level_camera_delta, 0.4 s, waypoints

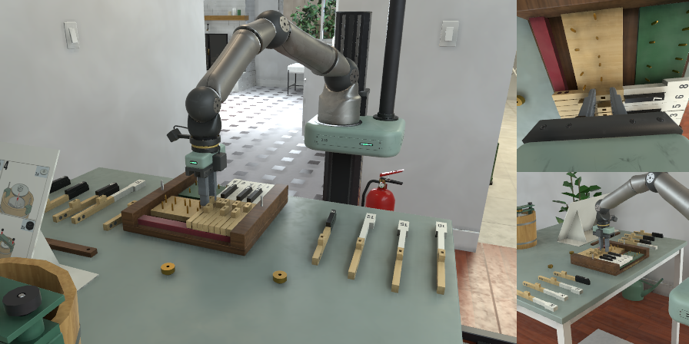R -119 399 910, 1 100 0, 37 0 93, 25. Base. Camera 464, 0 34 94, 100 0 0

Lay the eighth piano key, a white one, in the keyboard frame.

R500502500500500500513 B500500500
